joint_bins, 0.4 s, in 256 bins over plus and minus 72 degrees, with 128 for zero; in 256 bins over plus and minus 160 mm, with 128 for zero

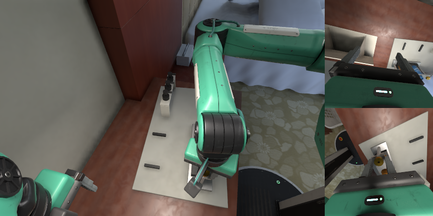R joints 89 11 -87 110 -90 93 -161, 428 64 945, -1 0 -100, 99 -16 -1, 37. L joints 97 40 -81 83 94 -104 45, 663 253 1062, 0 0 -100, 0 -100 0, 110. Torso joints 580. Camera 472 227 1414, 22 -59 -78, -96 -26 -7

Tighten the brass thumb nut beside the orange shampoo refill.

128 128 128 129 128 127 127 0 128 128 128 128 128 128 128 255 128
